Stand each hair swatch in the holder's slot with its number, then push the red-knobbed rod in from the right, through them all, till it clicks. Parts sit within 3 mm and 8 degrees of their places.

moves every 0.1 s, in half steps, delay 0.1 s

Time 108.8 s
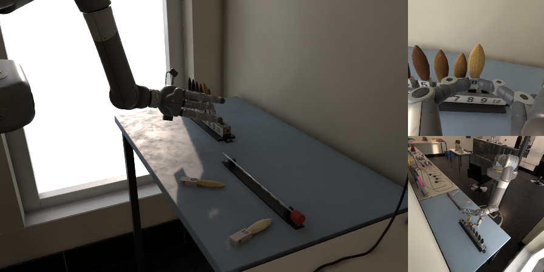C524 R507603550592523531535484408012t500478658i530626656m500514660r470620661e422493505

R498510501
R498508501
R496504501
R496500501501500504500
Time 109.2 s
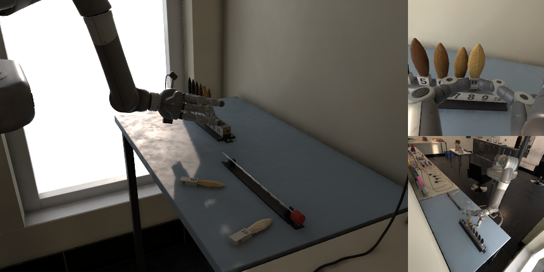C524 R506606550592523531535483408012t500478658i530626656m500514660r470620661e422495506

R498498501502500512500
R504498499503500522500
R510498499503500528500
R513498500501498534500
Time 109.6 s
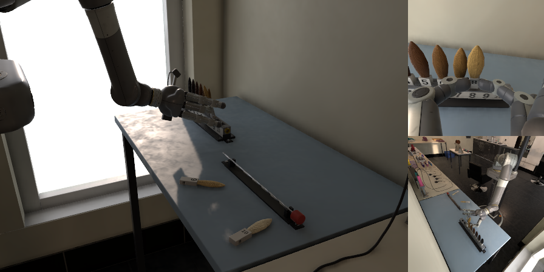C524 R506606550589533531536489407012t500478658i530626656m500514660r470620661e424491504

R513500500500498532500
R508504499498498526500
R504508499496496520500
R501508497493494523500
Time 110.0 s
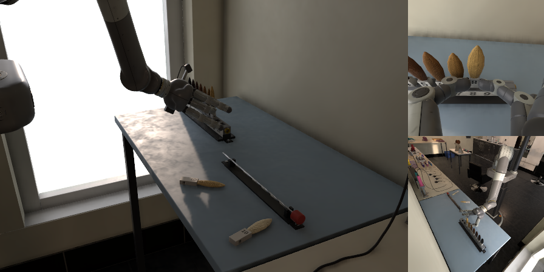C524 R508607550580551531539496408012t500478658i530626656m500514660r470620661e432481497

R501510496491492528500
R501508497491490530500
R502508499492490528500
R500504500496494518500
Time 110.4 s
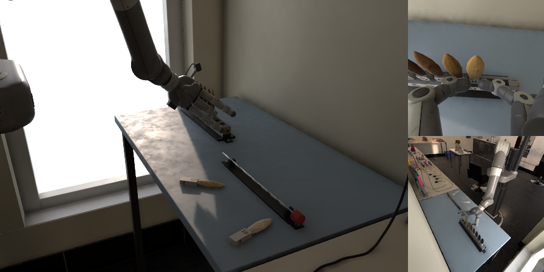C524 R509609550566568532545499411012t500478658i530626656m500514660r470620661e438474491

hold
hold
R497500499t500508495m500487493r500503498
R497502499t500503499m500496498r500501499
